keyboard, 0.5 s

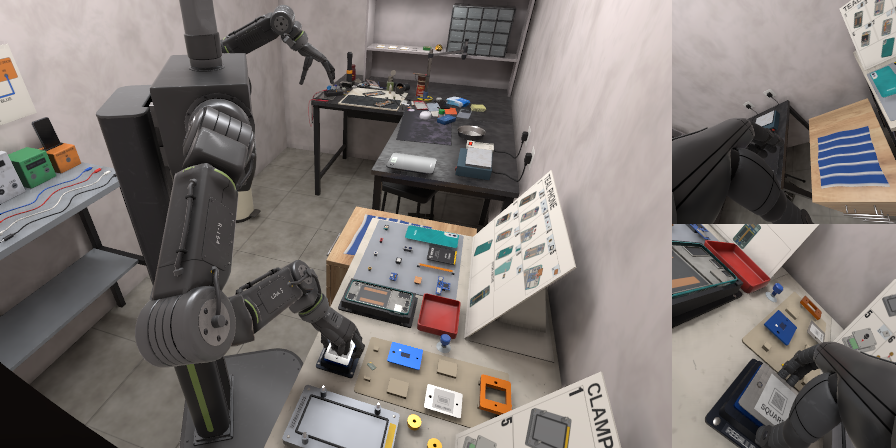R 19 712 560, 2 100 -1, 95 -2 -32, 51, tips 13 7 104, 20 71 105, 5 71 105, -9 34 54, -18 33 48. L -58 346 1314, 0 100 0, -98 0 -20, 81, tips 13 10 103, 18 -89 104, 3 -90 105, -11 -90 102, -24 -88 86. Base. Camera 742, 1 57 82, 100 -1 0

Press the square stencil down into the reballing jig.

R> z13 thumb 0 -9 0 index 0 9 0 middle 0 8 0
